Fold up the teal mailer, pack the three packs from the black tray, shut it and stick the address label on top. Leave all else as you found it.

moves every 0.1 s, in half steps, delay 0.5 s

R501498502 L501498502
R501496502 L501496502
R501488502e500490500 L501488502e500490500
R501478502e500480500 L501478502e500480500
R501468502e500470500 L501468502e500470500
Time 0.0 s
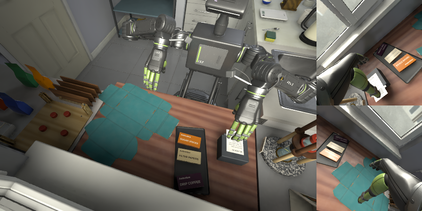C556 R497628371500600500462500408096t515488623i521606624m504606625r487607622l472604602e459613446 L572638320500600500538500592096t515512623i521394624m504394625r487393622l472396602e648626352

R501462502e500464500 L501462502e500464500
R502452503e502458499 L501452502e497458499
R502448503e502456496 L501448502e497456499
R501450502e501456497 L501450502e498456501
R501454502e502456499 L501454502e500456500
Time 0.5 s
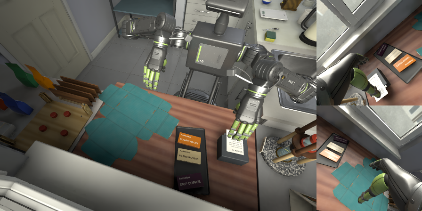C556 R497625371500600500462500408096t515488623i521606624m504606625r487607622l472604602e460609446 L572635320500600500538499592096t515512623i521394624m504394625r487393622l472396602e648622352

R501460502e500460500 L501460502e500460500
R501460502e500462500 L501460502e500462500
R501462502e500462500 L501460502e500464500
R501458502e501460497 L501456502e500462500
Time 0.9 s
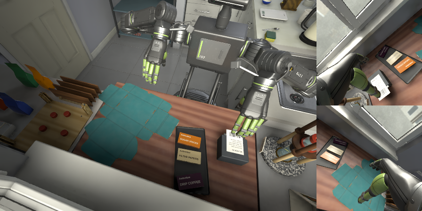C556 R497615371500600500462500408096t515488623i521606624m504606625r487607622l472604602e460599446 L572625320500600500538499592096t515512623i521394624m504394625r487393622l472396602e647612352

R501458502e499460498 L502458503e500460500
R501456502e500458500 L502458503e500458500
R502456503e502458499 L501456502e500460500
R502456503e501460497 L501456502e497460499
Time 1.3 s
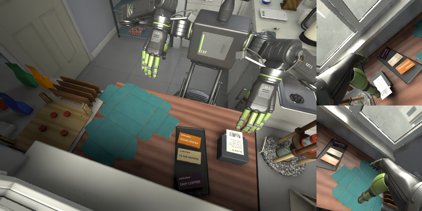C556 R497605371500600500462500408096t515488623i521606624m504606625r487607622l472604602e460590446 L572615320500600500538499592096t515512623i521394624m504394625r487393622l472396602e647603353

R501458502e499460498 L501456502e500460500
R501456502e500458500 L501456502e500458500
R501460502e500460500 L501460502e500460500
R501460502e500462500 L501460502e500462500
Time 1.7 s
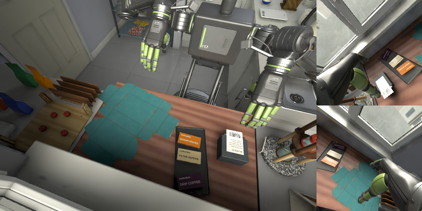C556 R497597371500600500462500408096t515488623i521606624m504606625r487607622l472604602e460581446 L572607320500600500538499592096t515512623i521394624m504394625r487393622l472396602e648594353

R501460502e501462497 L502460503e500462500
R502456503e501460497 L502456503e500460500
R502456503e499458498 L501456502e499460498
R501454502e500456500 L501454502e497458499
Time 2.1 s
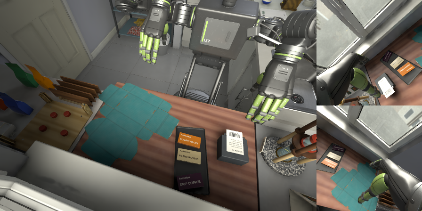C556 R497587371500600500462500408096t515488623i521606624m504606625r487607622l472604602e460572446 L572597320500600500538499592096t515512623i521394624m504394625r487393622l472396602e648585353

R501458502e500458500 L501458502e500458500
R502460503e499460498 L501460502e500460500
R502466503e497464499 L502466503e502464499
R501474502e497472499 L502474503e502472499
